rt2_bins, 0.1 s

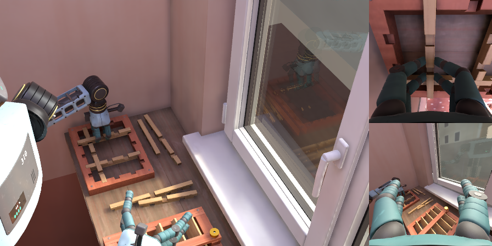R 447 -50 1220, 17 98 -7, 98 -17 -13, 112, tips 19 -66 131, 19 66 131, -19 66 131, -19 -66 131. L 123 550 822, -1 1 -100, 50 -87 -2, 9, tips 19 11 130, 19 -13 131, -19 -13 130, -19 12 130. Base. Camera 590 -692 2076, -10 73 -67, 99 15 1

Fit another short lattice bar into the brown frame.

0 128 128 128 128 128 128 0 128 128 128 128 128 128 128 128 128 128 128 128 128 127 125 129 128 128 255 128 128 128 128 128 128 128 128 128 128 128 128 128 128 128
